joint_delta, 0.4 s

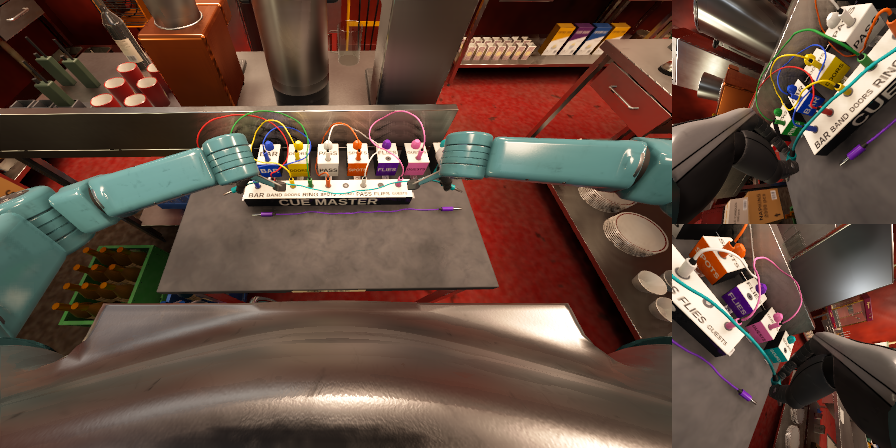R joints 77 50 -99 118 31 -90 75, 453 -281 156, -5 -38 -92, 99 -12 0, 2, tips 15 34 124, 16 57 126, 6 45 64. L joints 55 42 -73 117 20 -104 65, 445 242 155, -6 38 -92, -99 -16 0, 2, tips 15 -35 124, 16 -59 126, 7 -44 64. Torso joints 453. Base. Head 0 62. Camera 93 0 610, 47 0 -88, 0 -100 0

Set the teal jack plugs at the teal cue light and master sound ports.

R529591597478612603493498t501506498i500495498m500499501 L528420602462567479569498t501494498i501506498m500500502 E500499
